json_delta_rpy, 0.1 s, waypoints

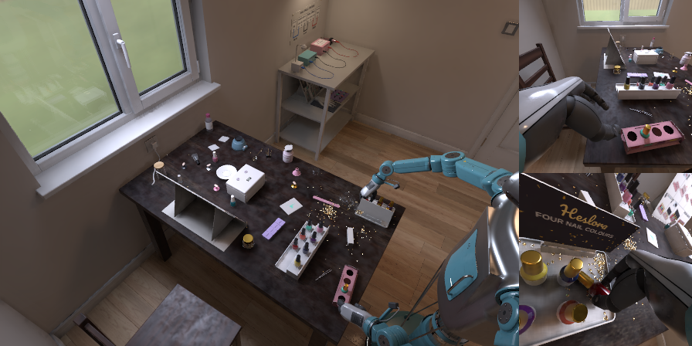R 472 -421 777, -15 -10 -98, 71 68 -18, 12, tips 15 27 124, 15 62 126, 7 44 69. L 431 231 937, 11 -63 -77, -99 -17 0, 21, tips 15 -22 124, 15 -72 125, 6 -43 74. Base. Camera 522 787 2058, 31 -64 -71, -90 -44 0

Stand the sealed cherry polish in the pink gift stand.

{"right": {"position": {"x": 0.2, "y": -0.1, "z": 0.8}, "grip": 0.00, "thumb": {"thumb_x": 2.0, "thumb_y": 21.1, "thumb_z": -6.1}, "index": {"index_x": 3.0, "index_y": -20.5, "index_z": -7.2}, "middle": {"middle_x": 0.0, "middle_y": 0.0, "middle_z": -2.5}}, "left": {"position": {"x": -0.2, "y": -0.1, "z": -0.1}, "rotation": {"roll": 0.0, "pitch": 0.0, "yaw": 0.5}, "grip": 0.23, "thumb": {"thumb_x": -0.1, "thumb_y": -0.4, "thumb_z": -0.1}, "index": {"index_x": -0.1, "index_y": -0.2, "index_z": 0.0}, "middle": {"middle_x": 0.0, "middle_y": 0.1, "middle_z": 0.0}}, "base": {"forward": 0.0, "left": -0.2, "turn_left": 0.0}}
